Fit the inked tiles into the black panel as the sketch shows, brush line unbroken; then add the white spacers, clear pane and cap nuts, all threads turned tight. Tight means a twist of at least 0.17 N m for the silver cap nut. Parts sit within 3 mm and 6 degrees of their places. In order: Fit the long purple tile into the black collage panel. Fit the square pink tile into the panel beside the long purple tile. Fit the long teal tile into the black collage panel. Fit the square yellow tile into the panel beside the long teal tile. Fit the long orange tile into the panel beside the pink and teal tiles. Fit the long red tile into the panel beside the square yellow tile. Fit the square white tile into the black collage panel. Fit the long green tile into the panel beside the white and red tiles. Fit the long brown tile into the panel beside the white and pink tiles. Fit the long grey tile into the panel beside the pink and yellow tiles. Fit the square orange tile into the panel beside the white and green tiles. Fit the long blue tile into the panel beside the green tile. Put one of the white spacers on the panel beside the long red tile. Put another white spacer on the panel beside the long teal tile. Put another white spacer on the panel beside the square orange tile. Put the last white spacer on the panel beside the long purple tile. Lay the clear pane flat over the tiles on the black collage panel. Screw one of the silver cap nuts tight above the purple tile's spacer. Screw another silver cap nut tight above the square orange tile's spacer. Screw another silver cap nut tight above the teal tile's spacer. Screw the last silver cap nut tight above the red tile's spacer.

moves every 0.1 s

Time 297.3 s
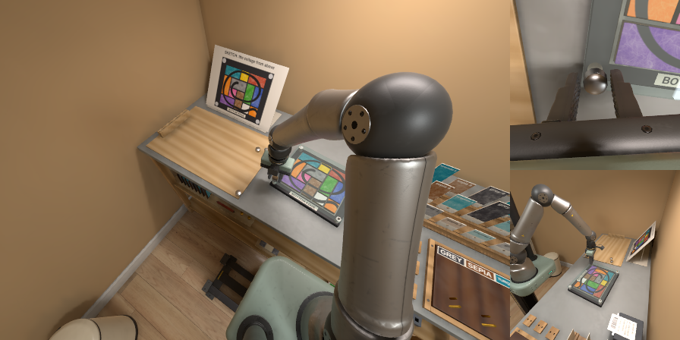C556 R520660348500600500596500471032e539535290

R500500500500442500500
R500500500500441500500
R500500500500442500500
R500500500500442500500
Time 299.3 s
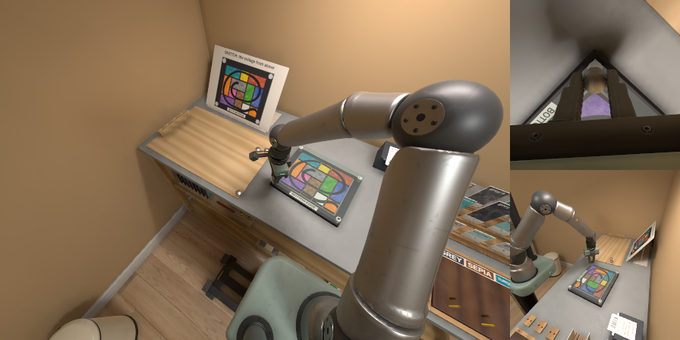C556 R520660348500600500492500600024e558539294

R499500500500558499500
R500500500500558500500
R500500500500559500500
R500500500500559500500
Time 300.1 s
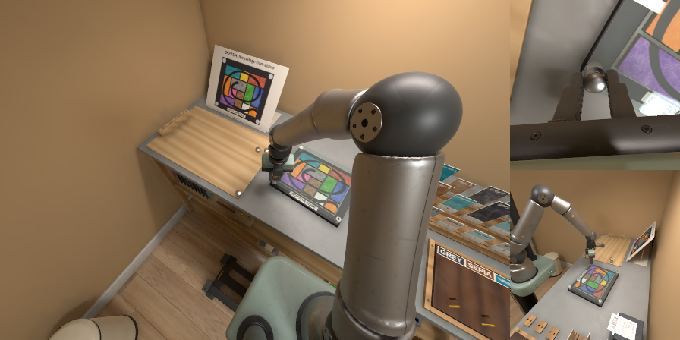C556 R520660348500600500599500486024e540535290

R500500500500558500500
R500500500500558500500
R500500500500559500500
R500500500500558500500
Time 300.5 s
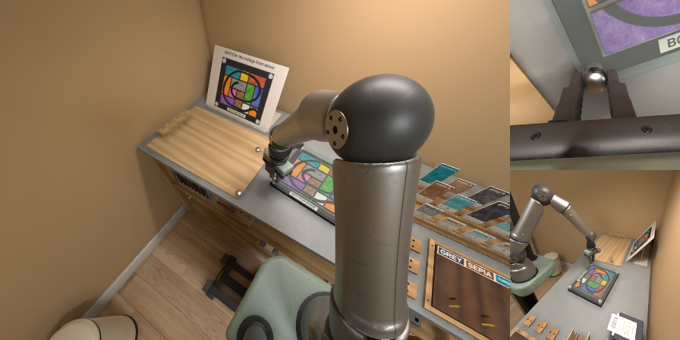C556 R520660348500600500550500414024e532535288

R500500500500558500500e485501497
R500500500500559500500
R500500500500559500500
R500500500499559500500
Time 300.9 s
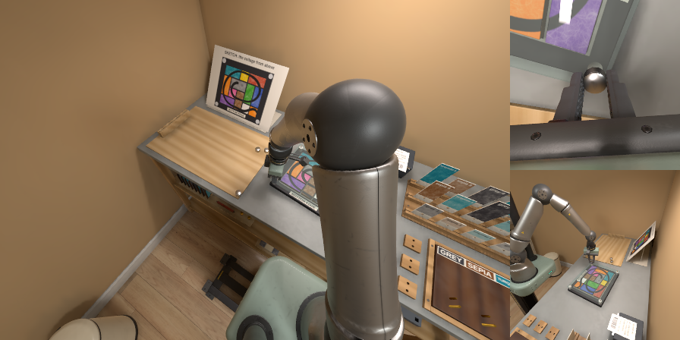C556 R520660348499600500465500406023e525535286

R500500500499555500500
R500500500500535500500
hold
hold
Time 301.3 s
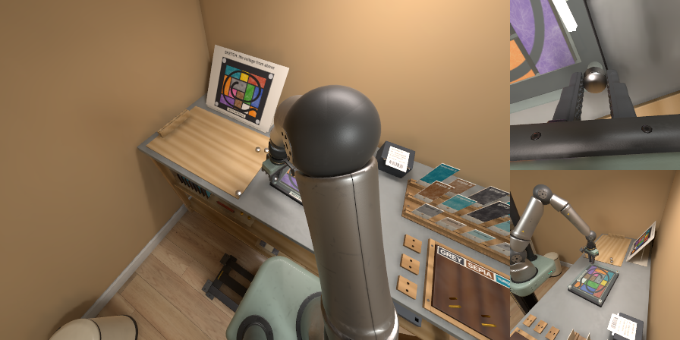C556 R520660349499600500422499437024e520536286

R500500500500501499500
hold
R500500500500500500500
hold
hold
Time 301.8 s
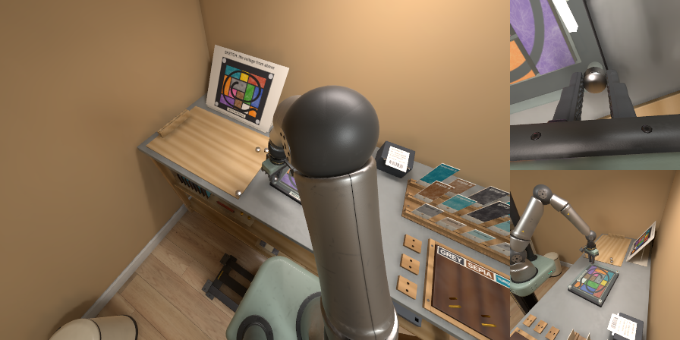C556 R520660349500600500422500438024e519536285

R500500500500514500500
R500500500500527500500
R500500500500520500500
hold
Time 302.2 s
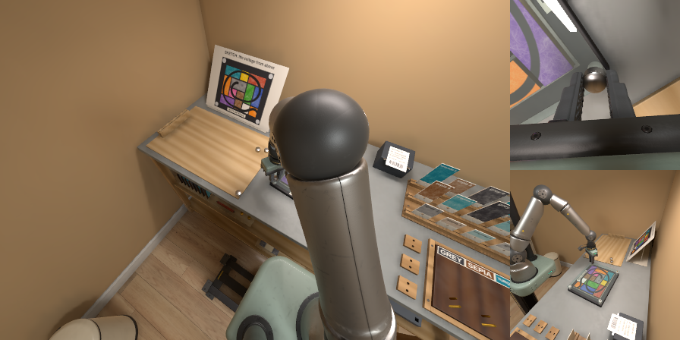C556 R520660349500600500409500460023e517537285

hold
R500500500500515500500
R500500499500527500500
R500500499500520500500
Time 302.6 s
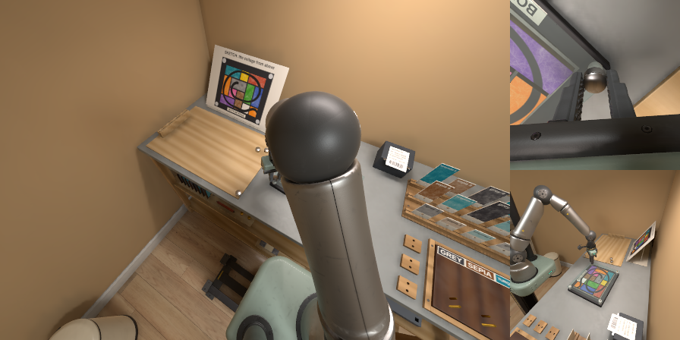C556 R520660348500600500402500481024e515537284

hold
hold
R500500500500502500516
hold
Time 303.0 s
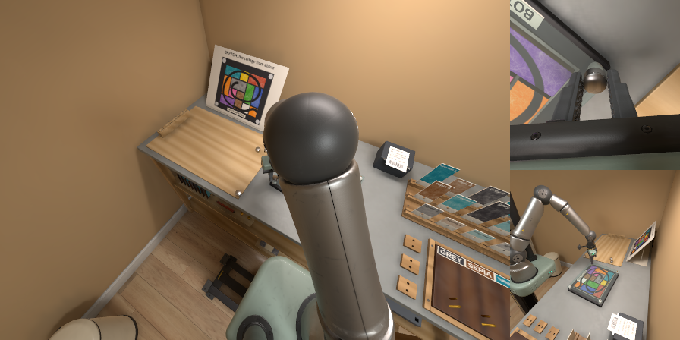C556 R520660348500600500401500484039e514537284

hold
hold
R500499500
R500492500
R499485500500499500500
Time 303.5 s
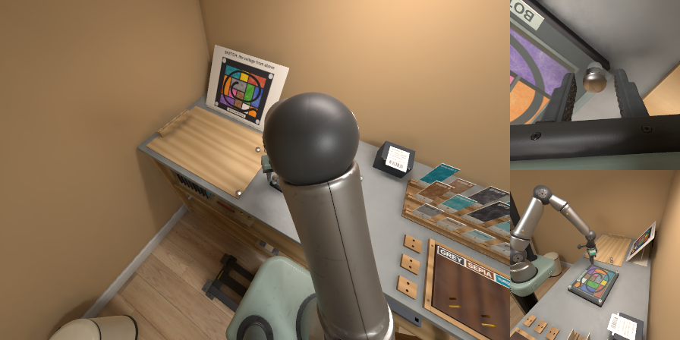C556 R520658348500600500401500485039e514537283

R496482499500494500500
R492484497500486500500
R483490495500474500500
R476497492500462500500
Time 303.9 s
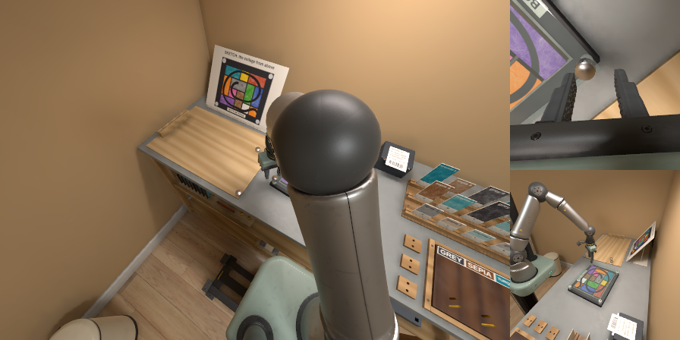C556 R516652347500600500407500463039e516533279

R470500490500455500500
R468500489500452500500
R467500489500452500500
R467500489500452500500
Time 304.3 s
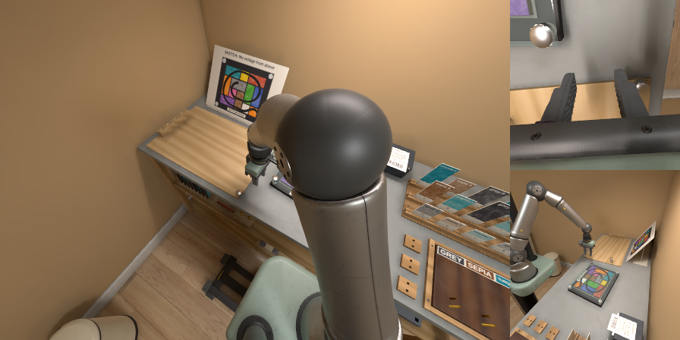C556 R502652342500600500454500411039e517532277

R467500489500452500500
R468501490500452500500
R471506491500456500500
R476512492499463500500
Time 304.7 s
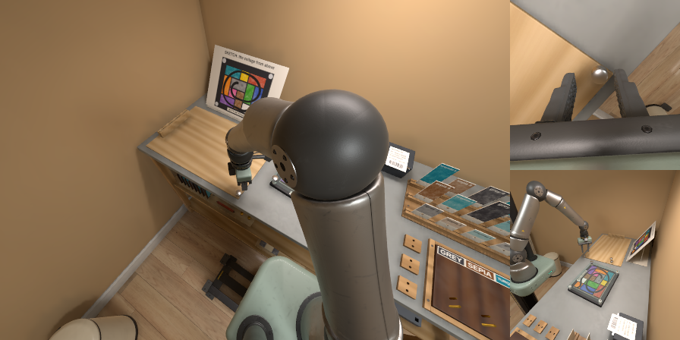C556 R488653338500600500525500403039e516532278

R485515494499476500500
R493516497500488501500
R497510499
R499503500500499500500
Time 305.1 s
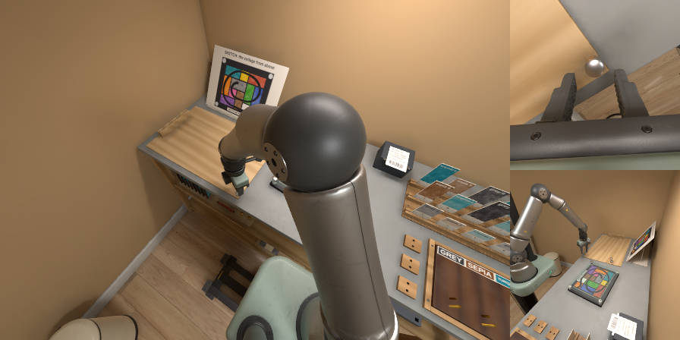C556 R483659336500600500547500412039e514535281

R500500500
hold
R500502500
R500509500
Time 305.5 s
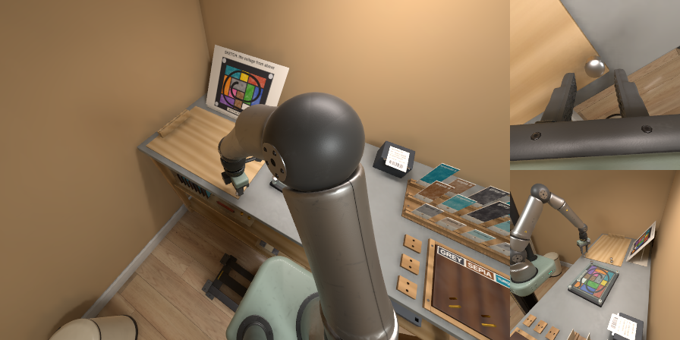C556 R483659336500600500548500412039e514535281

R500517500
R500520500
R500518500
R500512500
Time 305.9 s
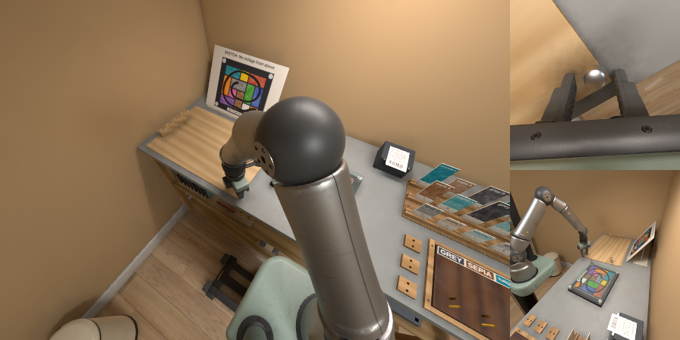C556 R483667336500600500548500412039e512539285

R500506500
R500502500
hold
R500500500500500500461
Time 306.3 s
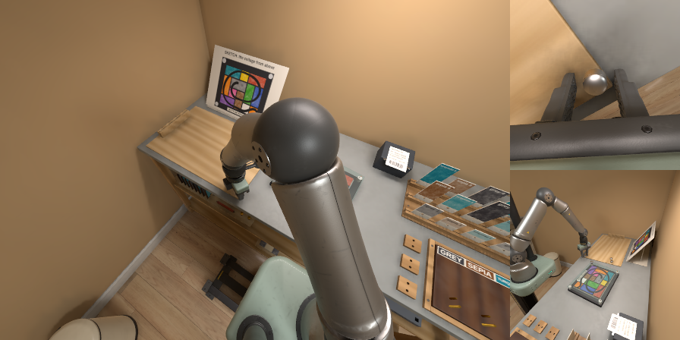C556 R483669336500600500548500412039e511540286

hold
hold
hold
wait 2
R500492500
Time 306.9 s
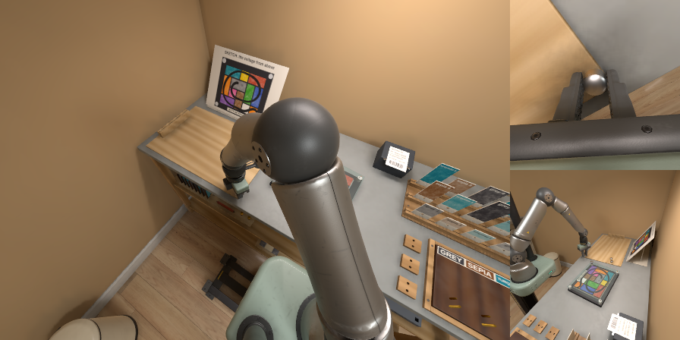C556 R483669336500600500548500412024e511540286

R501482499500499500500
R505471498500493500500
R512465496500484500500
R522473493500471500500
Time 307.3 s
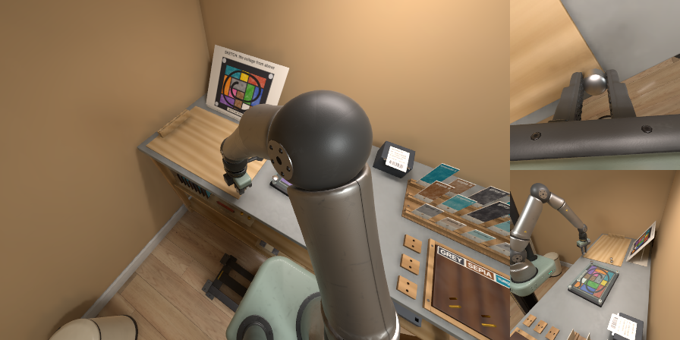C556 R486657335500600500558500419024e517533280

R532487490500459500500
R537496489499452500500
R539498488499450499500
R540500487500449499500
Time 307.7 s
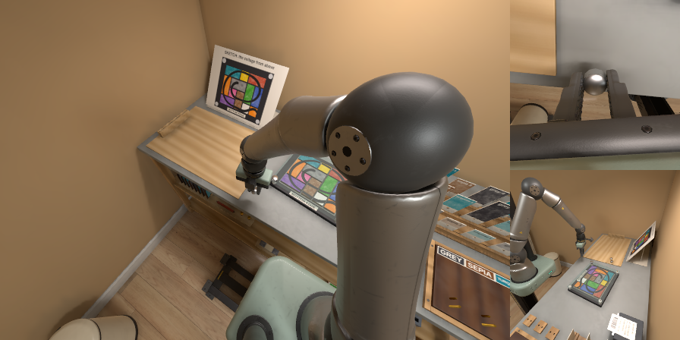C556 R501653331500600500597500475024e530528277

R541500487500449500500
R541500487500449500500
R540500487500449500500
R540500487499449500500
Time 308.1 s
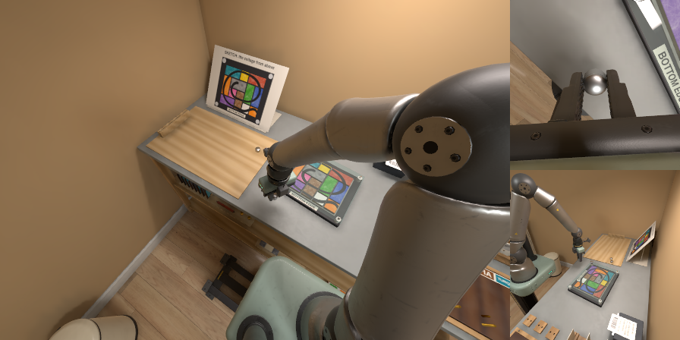C556 R519653325500600500586500551024e543524272

R541500487500449499500
R541500487500448499500
R540500487500448500500
R540500487500449500500
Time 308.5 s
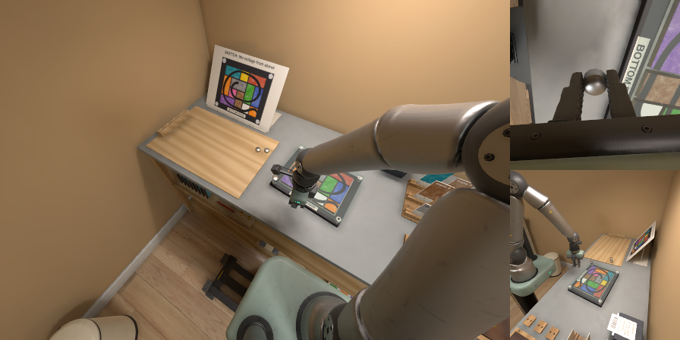C556 R538653319500600500525500597024e554522267

R540500487500449499500
R540500487500449499500
R541500487499448500500
R541500487500448500500e517499486
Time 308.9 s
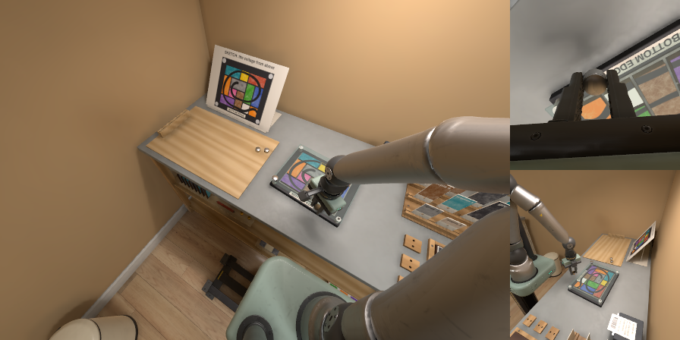C556 R555653313500600500449500586024e563521260

R539500487500450500500
R535500488500453500500
R530501491500459500500
R520505494500473499500
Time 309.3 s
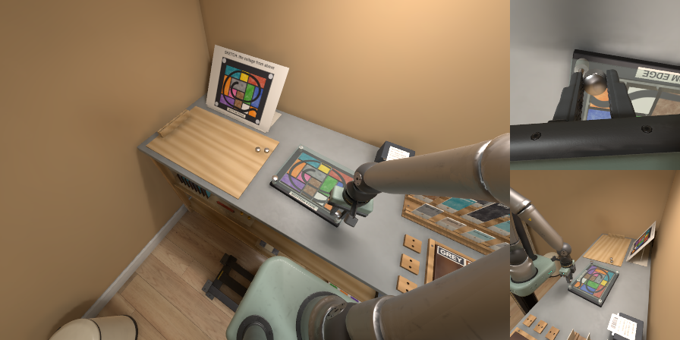C556 R571654308499600500405499532024e571522255

R510508497500486499500
R503506499500494500500e510504502
hold
hold
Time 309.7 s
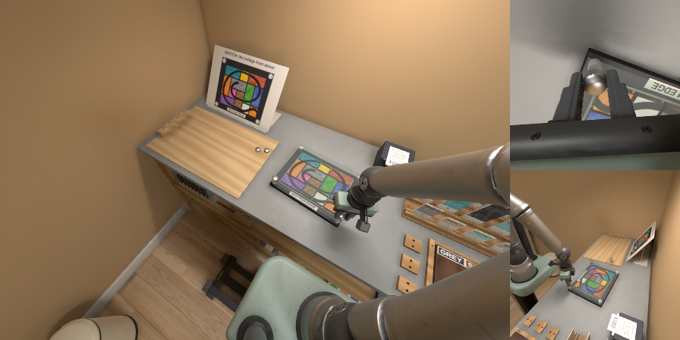C556 R574656307500600500402500519024e575523255

hold
R500505500
R501509501
R501509501
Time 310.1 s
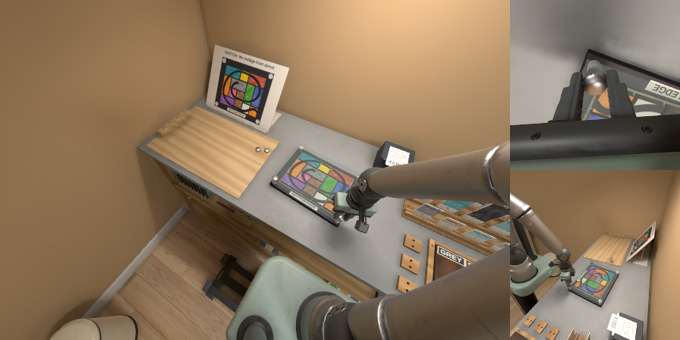C556 R574658307500600500402500519024e576524257

R500506500
R500503500
R500501500
hold
hold
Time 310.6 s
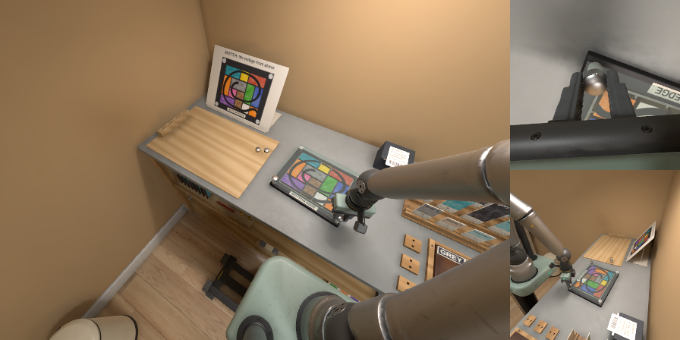C556 R574659307500600500402500519024e577525258

R500501500500525500500
R500501500500550500500
R500501500500558500500
R500501500500559500500
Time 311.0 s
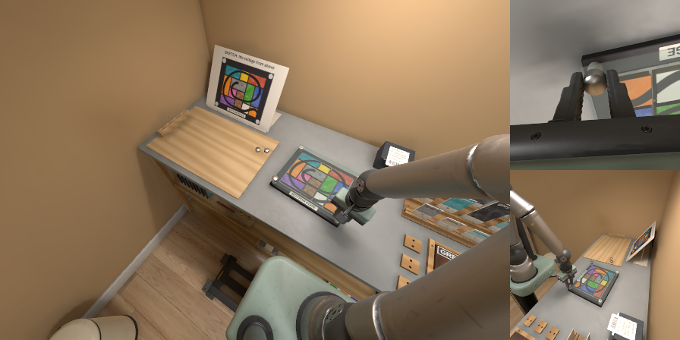C556 R574659307500600500438500578024e572523260

R500501500500559500500
R500501500500559500500
R500501500500559500500
R500501500500559500500
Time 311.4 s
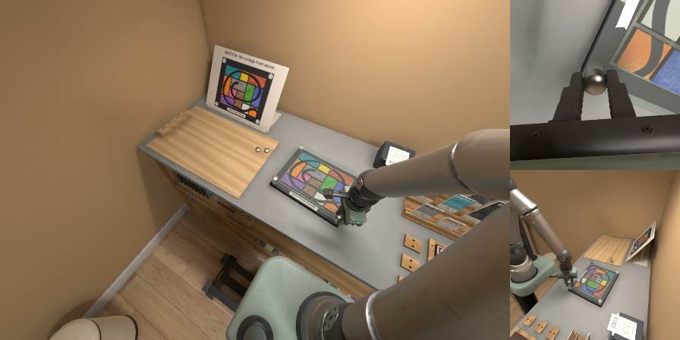C556 R574659307500600500523500597024e566523262

R500501500500559500500
R500501500500559500500
R500501500500559500500
R500501500500559500500
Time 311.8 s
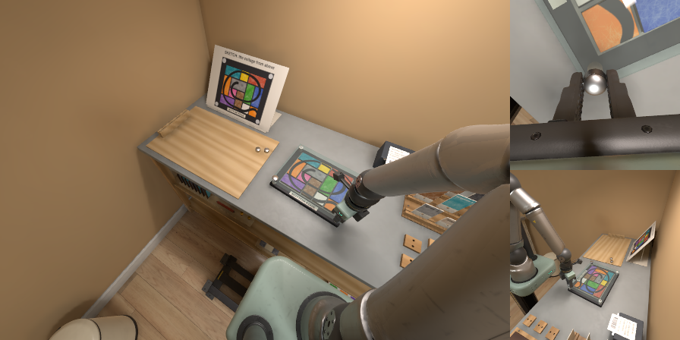C556 R574660307500600500591500542024e561522264

R500501500500559500500
R500501500500559500500
R500501500500559500500
R500501500500559500500
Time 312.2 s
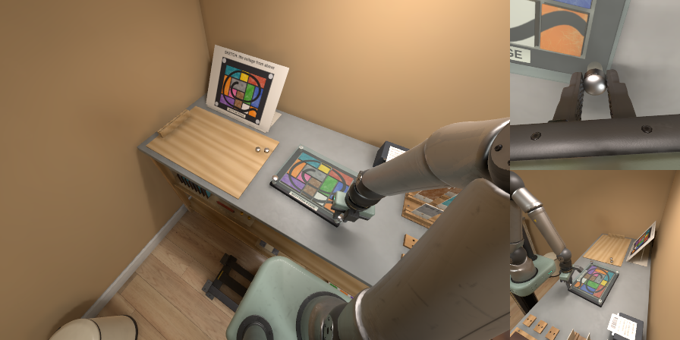C556 R574660307500600500590500456024e557522266

R500501500500559500500
R500501500500559500500
R500501500500559500500
R500500500500559500500
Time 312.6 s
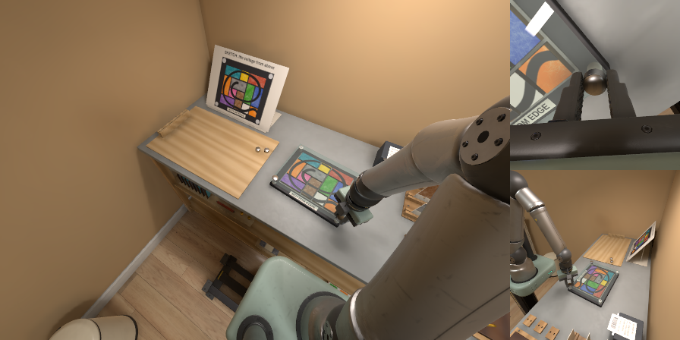C556 R574660307500600500521500402024e552523268

R500500500500559500500
R500500500500558500500
R500500500500558500500
R500500500500558500500e484503507
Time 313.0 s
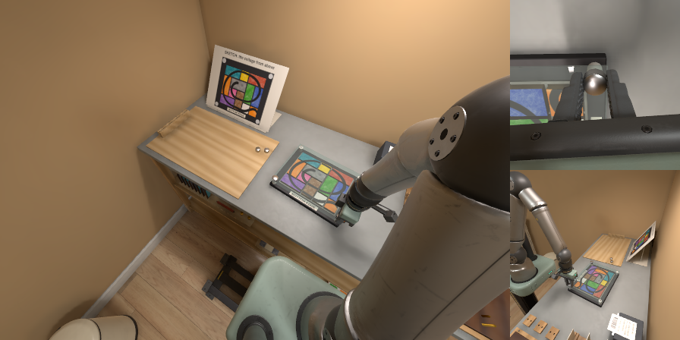C556 R574660307499600500436500423024e547523270

R500500500500558500500
R500500500500559500500
R500500500500559500500
R500500500500554500500
